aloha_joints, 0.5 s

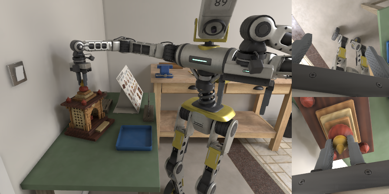R joints 105 68 -103 66 -85 94 153, 461 -526 296, 0 0 -100, -41 91 0, 26. L joints 114 65 -87 111 -71 109 -118, 371 290 404, 0 0 -100, 22 -97 0, 102. Torso joints 462. Base. Camera 902 444 633, -64 -66 -39, -71 70 0
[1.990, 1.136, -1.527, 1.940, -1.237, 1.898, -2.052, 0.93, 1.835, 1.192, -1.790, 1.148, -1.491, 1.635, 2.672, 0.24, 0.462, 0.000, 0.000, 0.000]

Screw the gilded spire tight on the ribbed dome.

[1.990, 1.136, -1.526, 1.940, -1.237, 1.898, -2.052, 0.93, 1.835, 1.194, -1.790, 1.155, -1.495, 1.636, 2.707, 0.38, 0.462, 0.000, 0.000, 0.000]
